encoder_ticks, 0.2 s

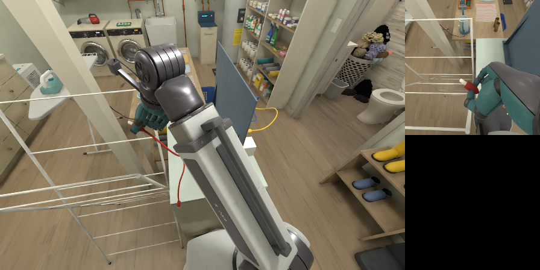R joints -43 134 20 8 -110 72, 336 354 1347, -38 54 -75, 84 -13 -52, 0, tips 19 36 105, 19 59 102, 7 32 69, -8 28 63, -17 31 56. Torso joints 704. Base. Head 0 49. Camera 31 172 1682, 66 0 -75, 0 -100 0
1561,3569,20,2134,792,2865,0,19,36,105,19,59,102,7,32,69,-8,28,63,-17,31,56,704,0,0,2048,2048,2602

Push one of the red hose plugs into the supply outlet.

1560,3569,20,2134,791,2866,0,20,48,96,20,52,99,7,32,69,-9,29,62,-17,31,55,704,0,0,2048,2048,2600
